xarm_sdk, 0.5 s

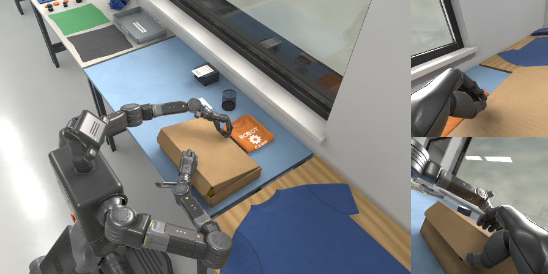R 423 20 139, 34 64 -69, 58 43 69, 59, tips 15 10 124, 21 84 126, 4 84 125, -12 84 122, -27 86 109. L 702 61 110, 4 -57 -82, -82 45 -35, 0, tips 15 -41 124, 21 -52 126, 4 -50 125, -12 -51 122, -28 -53 110. Base. Camera -72 -850 1385, 39 55 -74, 82 -57 1
right.set_servo_cartesian([422.9, 20.5, 139.1, 134.7, -13.0, 139.1])
right.set_gripper_position(521)
right.move_thumb(14.9, 9.8, 124.4)
right.move_index(20.8, 83.5, 125.7)
right.move_middle(4.0, 83.9, 125.3)
right.move_ring(-12.4, 84.1, 121.8)
right.move_little(-27.3, 86.2, 109.0)
left.set_servo_cartesian([702.1, 60.6, 109.5, -157.1, -26.6, -129.7])
left.set_gripper_position(0)
left.move_thumb(15.0, -41.4, 123.9)
left.move_index(21.3, -51.5, 125.5)
left.move_middle(4.3, -49.7, 125.1)
left.move_ring(-12.1, -51.2, 122.0)
left.move_little(-27.6, -52.8, 109.6)
base.move(0.0, 0.0, 0.0)

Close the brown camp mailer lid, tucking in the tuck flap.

right.set_servo_cartesian([422.8, 22.2, 140.1, 134.7, -13.0, 139.2])
right.set_gripper_position(523)
right.move_thumb(14.9, 9.6, 124.3)
right.move_index(20.8, 83.7, 125.7)
right.move_middle(4.0, 84.1, 125.4)
right.move_ring(-12.4, 84.3, 121.8)
right.move_little(-27.3, 86.0, 109.0)
left.set_servo_cartesian([703.0, 61.7, 106.9, -157.1, -26.6, -129.7])
left.move_thumb(15.3, -45.1, 122.7)
left.move_index(20.8, -48.1, 124.2)
left.move_middle(4.4, -48.8, 124.1)
left.move_ring(-12.1, -51.7, 122.0)
left.move_little(-27.4, -53.4, 109.6)
base.move(0.1, 0.2, 0.0)
